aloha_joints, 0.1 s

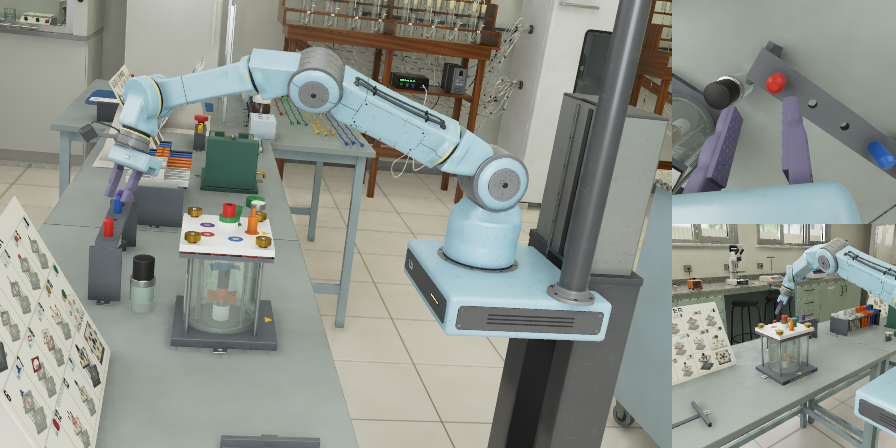R joints -3 63 -29 52 32 73 84, 797 -36 983, 30 29 -91, 70 -72 0, 35. Torso joints 566. Base. Camera 664 1474 1421, -19 -94 -29, -98 16 12
[-0.056, 1.092, -0.501, 0.913, 0.560, 1.275, 1.473, 0.49, 0.566, 0.000, 0.000, 0.000]

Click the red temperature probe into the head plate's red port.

[-0.044, 1.127, -0.499, 0.856, 0.564, 1.285, 1.490, 0.49, 0.566, 0.000, 0.000, 0.000]
